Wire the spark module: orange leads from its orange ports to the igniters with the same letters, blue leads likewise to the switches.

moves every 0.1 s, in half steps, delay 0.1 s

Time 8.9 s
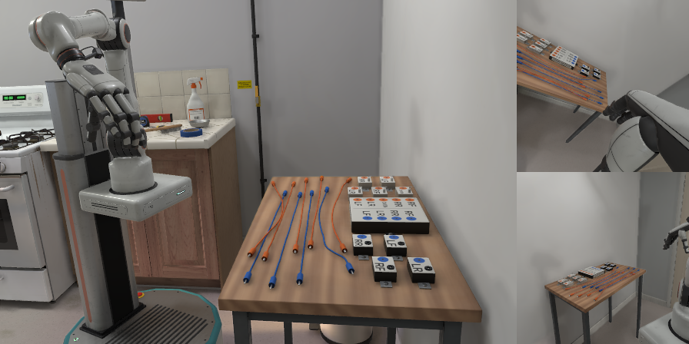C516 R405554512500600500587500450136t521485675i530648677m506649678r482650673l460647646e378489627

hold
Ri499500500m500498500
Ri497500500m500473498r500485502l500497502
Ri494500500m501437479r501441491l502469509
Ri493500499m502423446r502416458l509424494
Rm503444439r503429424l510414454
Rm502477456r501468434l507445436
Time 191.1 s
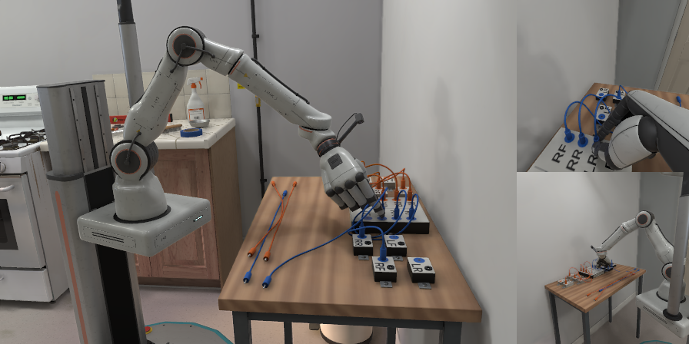C516 R569611512556582490483500401000t523553676i524579678m509563589r486561580l469559572e450502556

R496526500
R496528500
R497524499
R497528499
R496528500
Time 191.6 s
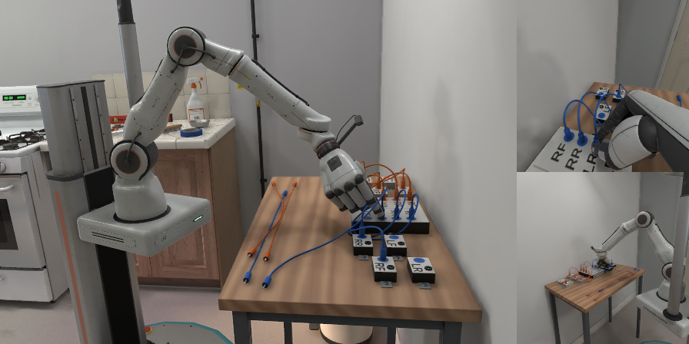C516 R569612512556582490483500401000t523553676i524578678m509563589r486561580l469559572e451503556

R496526500500500504500
R498516501
R498504501
R498502501
hold
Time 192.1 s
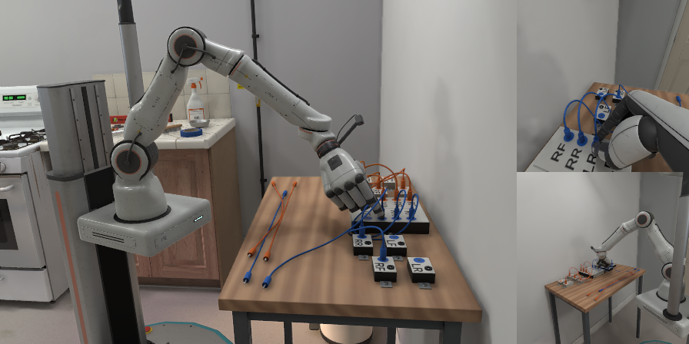C516 R569612512555583490483499401000t523553676i524579678m509563589r486561580l469559572e450503556

hold
R497502499t502529488i505471487m500500501r500500501
Rt501515495i502485494m500499507r500498506l501497503
R496500500t499499499i500502499m500498514r500497512l501499506
R494498500t499494500i499508500m500500510r500498507l501498507
R486490501t499493500i499508500m500500504
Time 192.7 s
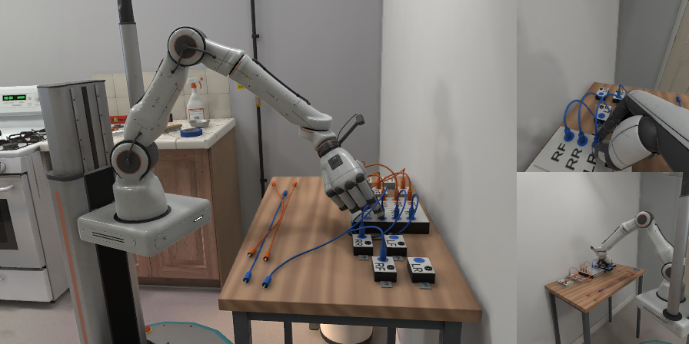C516 R569612512555583490483499401000t522551676i523582678m509562601r486558589l469557578e450502556

R475476503t499494500i499507500m500500503r500500503l500499502
R467456504t500498500i500502500m499500503r500500503l500500502
R464440506l500500502
R469422504m500500502r500499502l500500502
R473412502r500499502l501500502
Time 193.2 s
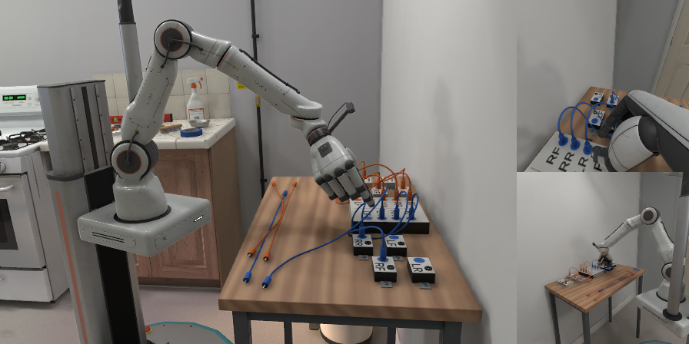C516 R561599514555583490483499401007t521546676i522587678m509562604r486558592l469556582e438496557

R467416504l501500502
R457432506
R469462504l500499501
R490488502
R500500500
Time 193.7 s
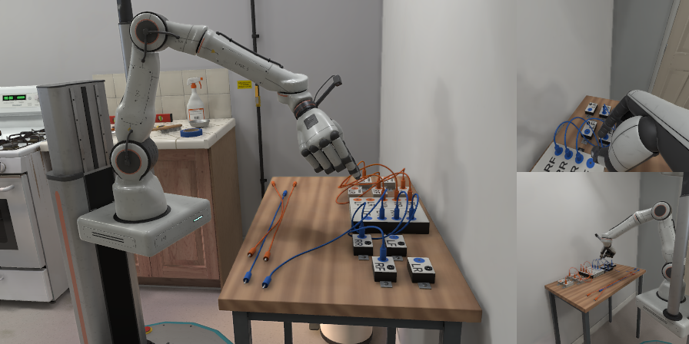C516 R554585515555583490483499401007t521546676i522587678m509562605r486557594l469555584e426492558

hold
B499500500
B490501500
B475502500
B462502500
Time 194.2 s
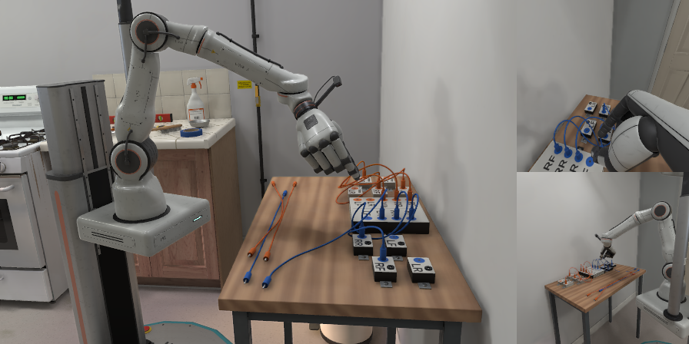C516 R551586517554583490483499401007t521546676i522587678m509562605r486557594l469555584e422492560

B457502500
B462502500
B477502500
hold
hold
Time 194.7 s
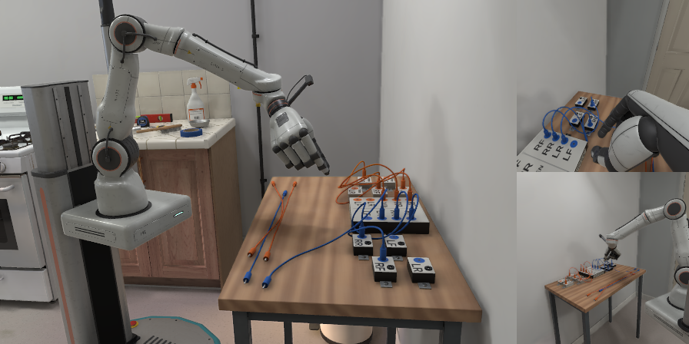C516 R537585527555583490483499401007t521546676i522587678m509562605r486557594l469555584e409492569

hold
hold
hold
hold
hold
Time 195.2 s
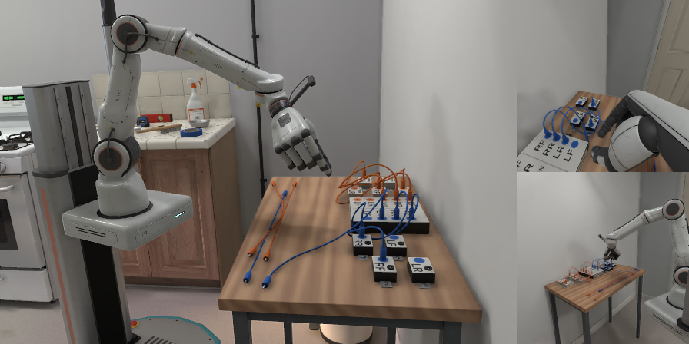C516 R538585526555583490483499401007t521546676i522587678m509562605r486557594l469555584e410492569

R496484495
R491470488497496503500
R482474471492490512500
R475488454487484522500
R472498446484482526500
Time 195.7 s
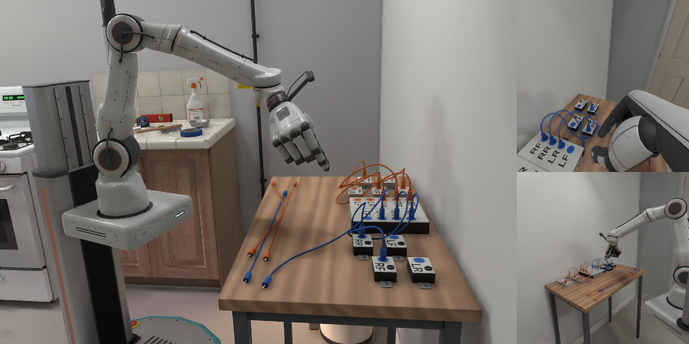C516 R534581520547587489491493401007t521546676i522587678m509562605r486557594l469555584e407491568

R471502449484482524500
R471504449482480524500
R474504450482480524500
R471506449483482526500
R472506451482482524500
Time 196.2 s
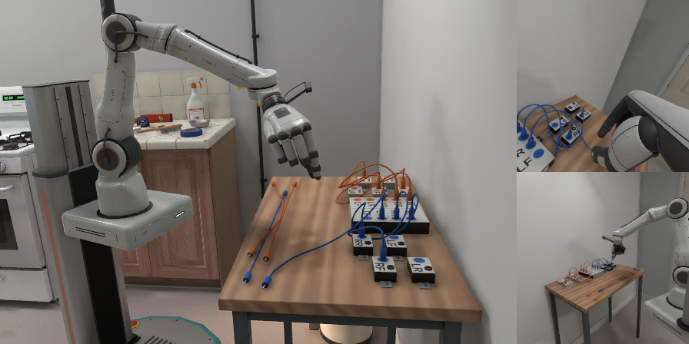C516 R526583506527594482514478403007t521546676i522587678m509562605r486557594l469555584e405491566

R472504451484482524500
R472504451484482524500
R473504453484482524500
R472506451482482524500
R472506451482482524500
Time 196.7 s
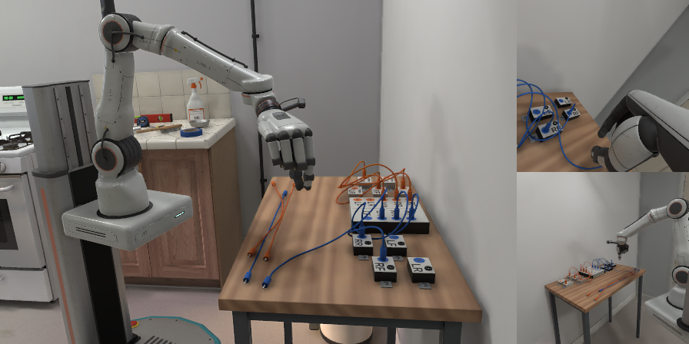C516 R518585492509595471537470412007t521546676i522587678m509562605r486557594l469555584e404491564

R471508454483482526500
R471508454483480526500
R473508453484480524500
R472508451484482524500
R471512454484482524500
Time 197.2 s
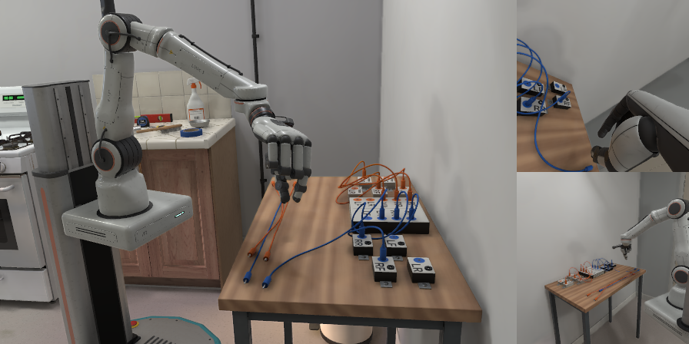C516 R509587478492590456560470426007t521546676i522587678m509562605r486557594l469555584e405491562

R471516454482480524500
R471520455482480524500
R472526457484482524500
R474532461484482524500
R477540464482480524500
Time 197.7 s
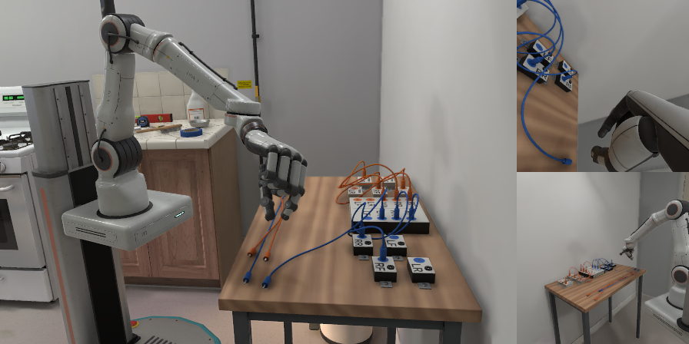C516 R501593465481578441579477444007t521546676i522587678m509562605r486557594l469555584e407492559

R479546470482480524500
R481550473484480524500
R484552476484480524500
R486556482484482526500
R488558487484482524500
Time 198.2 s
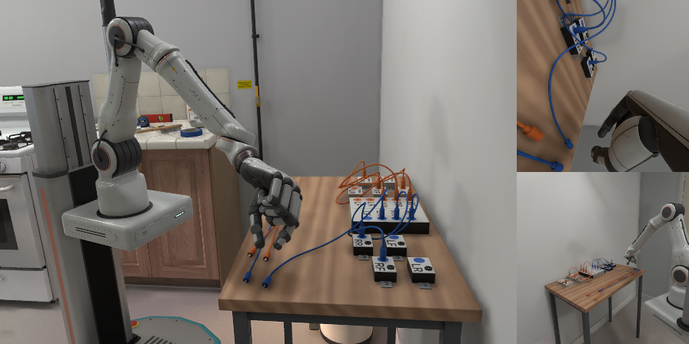C516 R497607457476563426592491463007t521546676i522587678m509562605r486557594l469555584e415495553

R491550493487486516500
R495540498493492509500
R497520499
R498506501
hold
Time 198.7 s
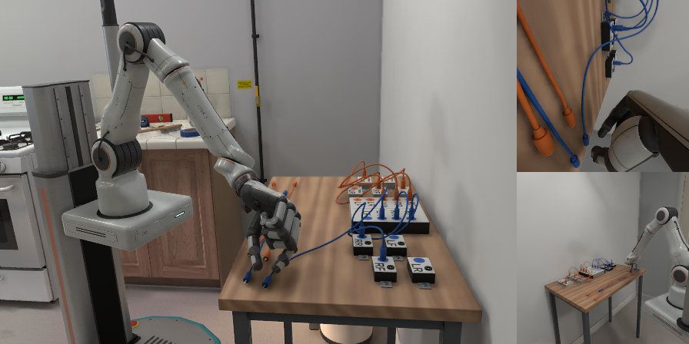C516 R496615455476556420595497469007t521546676i522587678m509562605r486557594l469555584e420498549

hold
R498512501500502500500
R497524499500504500500
R500530500
R500524500
R498518501
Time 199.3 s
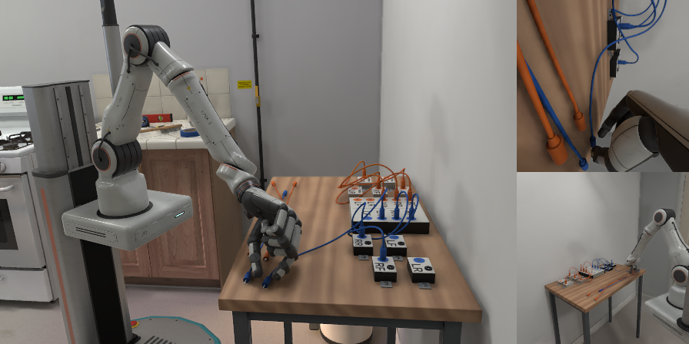C516 R496621455475556421595497468007t521546676i522587678m509562605r486557594l469555584e425501547

R496510500
R496506500
hold
hold
Rt502506499i501494499m500500499r500500498l501500499
R498504501t503513497i502487496m500500495r500500496l501501496
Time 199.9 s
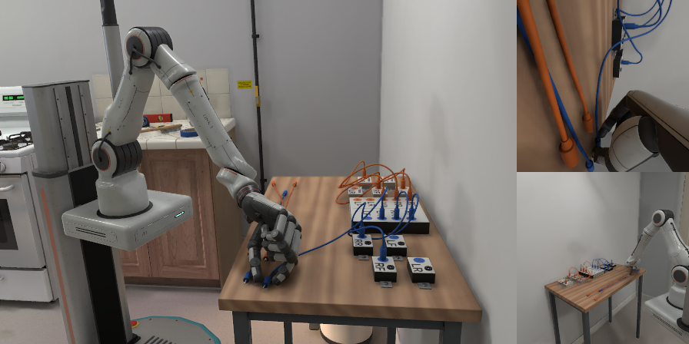C516 R496623455475555421595497468006t520547676i522587678m509562605r486557594l470555584e426501546

Rt503519494i503481493r500500496
Rt503516495i503484494m500500495r500500496l501501496
Rm500500496r500500496l501501497
Rt502513496m500500496r500500496l501501497
Rm500500496r500501496l500501497
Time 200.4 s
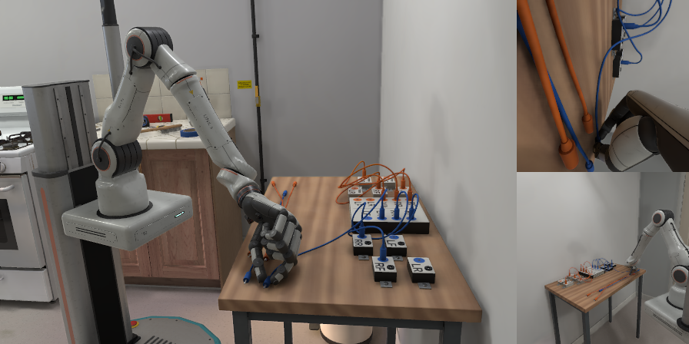C516 R496623455475555421595496468000t521554675i523581676m509562597r486557587l470557578e426501546

Rm500500496r500501496l500501497
R496502501i502486496m500500496r500501496l500501497
R496488501502500499500t502511496i502487496m500500496r499501496l500501497
R498468501506502498500i502488496m500501496
R501442497514504492500t502511497r499502498l500501498
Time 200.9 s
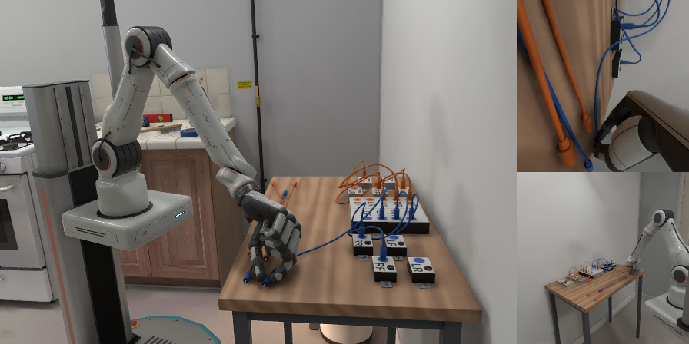C516 R496620455475557422594496467000t521553675i523581677m510563591r486558581l469559573e423500547

R507426497522508485500t501509497i501491497m500501498l500501499
R516420496525510481500t501511497i501489497r500502499
R525424497527510481500i501490497r500502499
R529432497526508483500i501489497
R529440497524508484500t501510497i501490497
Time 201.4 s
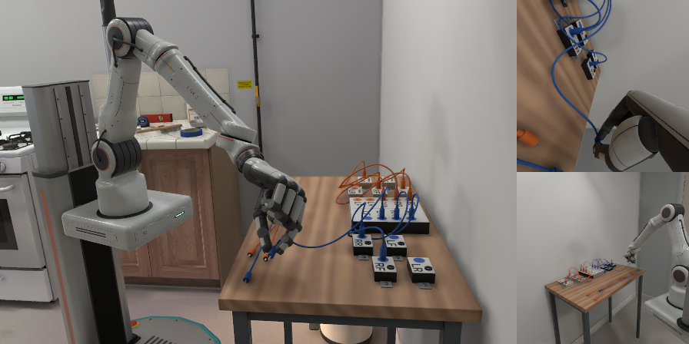C516 R501602455480576438590490458000t521553675i523581677m510564589r486561580l469560572e412494553

R534448499523508482500t501504499i501496499m500501499r499501499l500500499
R542456498523508482500t501503500i501497499
R551462497523510482500m500500501l501499500
R559470498525510481500t500505499i500496499r500500501l501499501
R566478499527510481500t500506498i500495498
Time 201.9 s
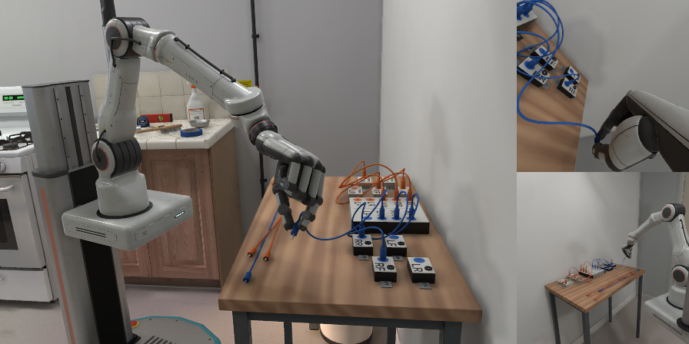C516 R515591455489590458584486448000t521552676i523581677m510564589r485561579l469559572e413495550

R570484498529510480500t501507498i501493498
R572492497528508478500t501508497i501491497r500500499
R572496497528508478500t501510497i501490497m499500500
R571498500528510478500t501511497i501489497
R571498500528510478500t501512496i502488496
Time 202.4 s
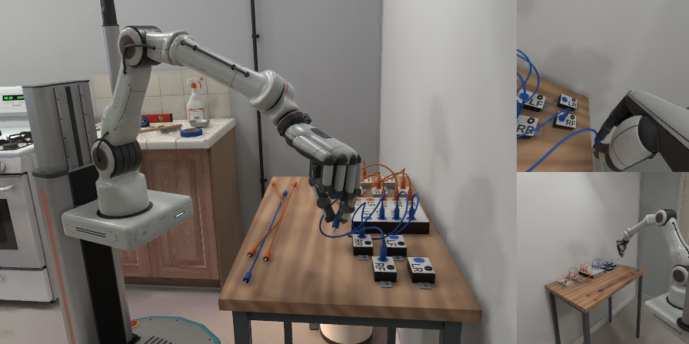C516 R536590456503599484577487437000t521553676i523581677m509564589r486561580l469559572e425502542

R570498498528510478500
R570500498530512477500t501513496i502487496l500501500
R570504498527512476500t502513496m500500499
R570510498527510476500
R568516499528510478500
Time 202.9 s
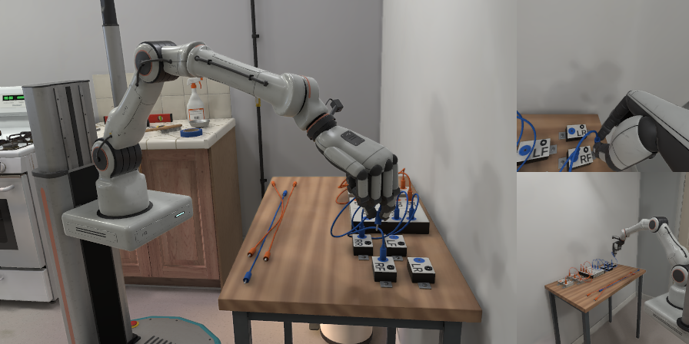C516 R558591456522597509568491427000t521553676i523580678m509564589r486561579l468560572e436513533

R563528496528512478500
R559540498528512478500
R546554497528510478500
R533562497526510479500
R516556498519510484500
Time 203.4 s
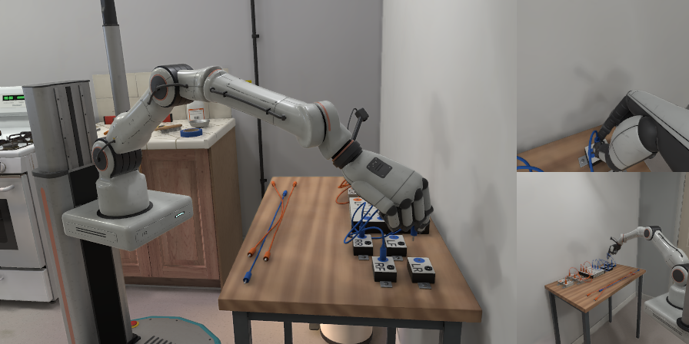C516 R574602456541586530560499420000t521553676i523580678m509564588r486561579l468560572e444528524

R504544500511506489500
R498524501
hold
Rt501511497i502489496
Rt501506498i501494498l501500500
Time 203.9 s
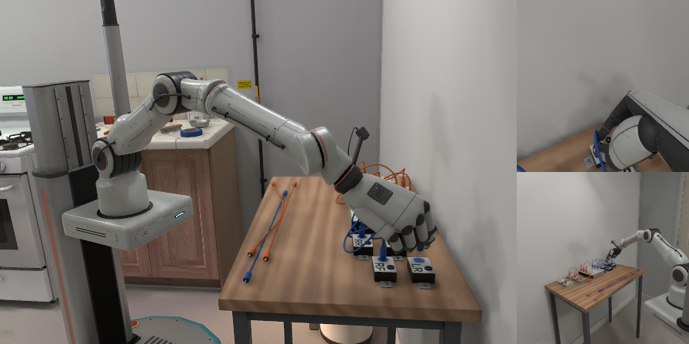C516 R575608456545583533558500419000t521553676i523580678m509564588r486561579l468560572e445530523

Rt501505499i501495499m500500501
hold
Rr500500501l501499501
R497500503i501493498m500500501
hold
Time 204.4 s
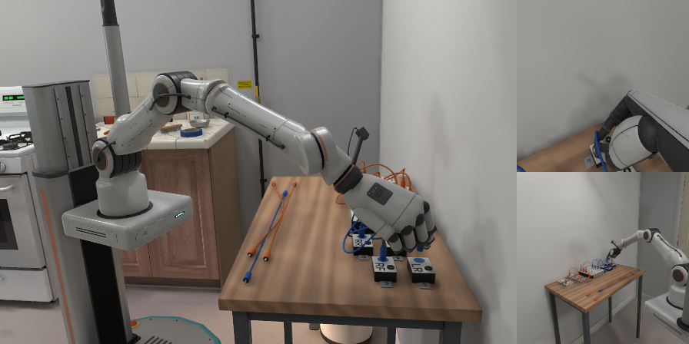C516 R575608457545583533558500419000t521553676i523581678m509564589r486561580l469559573e445530523

R498498501
hold
hold
R498504501501500504500t501508498i501493498
R499508498500500506500i501492497r500500499
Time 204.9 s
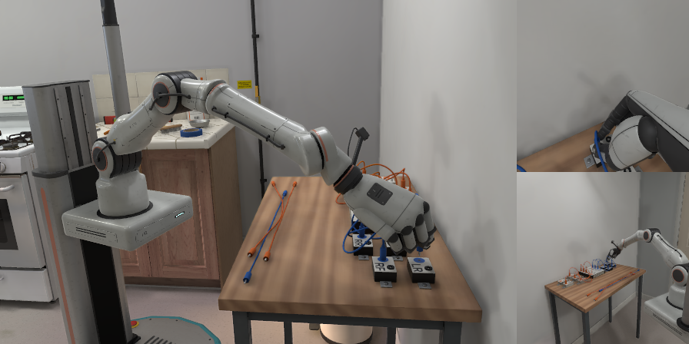C516 R575609457545583533558501419000t521553676i523581678m509563590r486561581l469559573e445530523

R499510498
R498508501t501508498m500501499l500501499
R496508501
R498510501
R498514501
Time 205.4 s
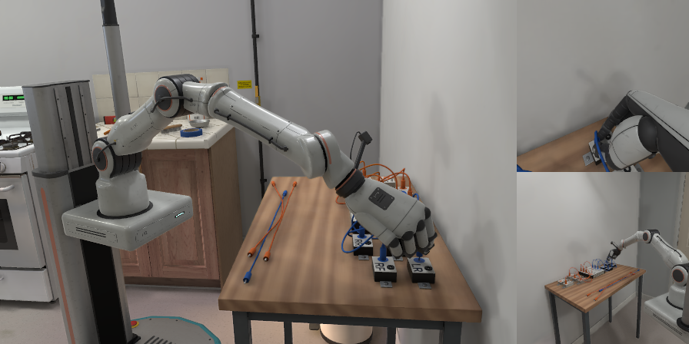C516 R575611456543584533558502419000t521553676i523580678m509564589r486561580l468560572e446532522

R498518501t501510497i501490497
R496518501t501512496i502488496
Rt501514496i502487496
Rt501516495i502485495
Rt501517494i503483494
Rt502522492i504479492
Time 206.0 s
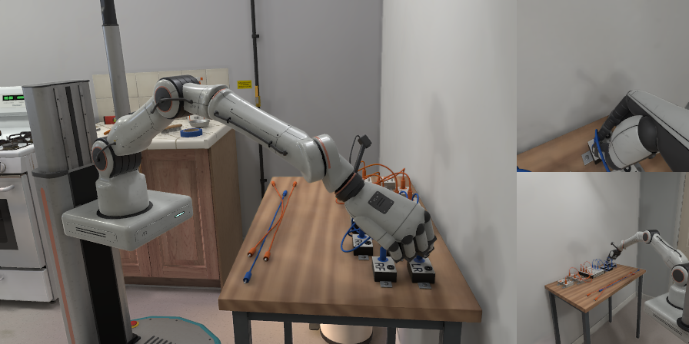C516 R575613456544584533558502418000t522554676i523580678m509564589r486561580l468560572e446532522

Rt503529488i506471487
R498510505t503530488i505470487
R498514505i506470487
R497516503t503530488
R497520503
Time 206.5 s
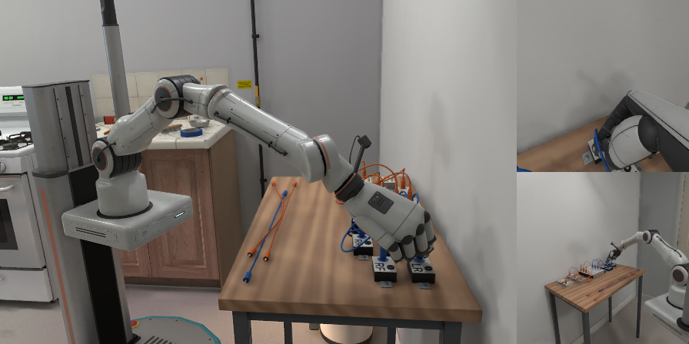C516 R575613456544584532558501418000t522555676i523579678m509564589r486561580l468560572e446532522

R497522503
R498524505
R498528505
R498530505
R498532505
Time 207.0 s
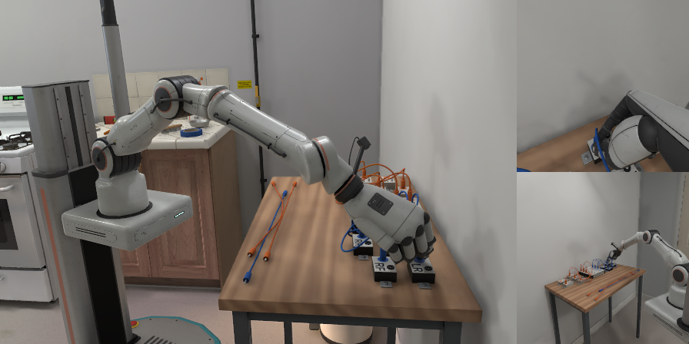C516 R574613456544584532558501418000t523555676i523579678m509564589r486561580l468560572e446533522

R498534505
R496536506
R498538505
R499534507
R501520508
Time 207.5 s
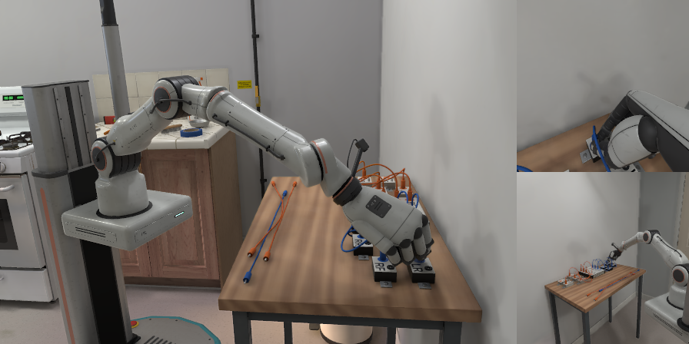C516 R574614455544583532558501419000t528556676i523576677m509564589r486561580l468560572e446533521

R501508508
R501506508
R501506508t497525490i505477490
Rt499517493i503485493m500499501l501499501
Rt498512496i500489496m500499503r500500501l501499502
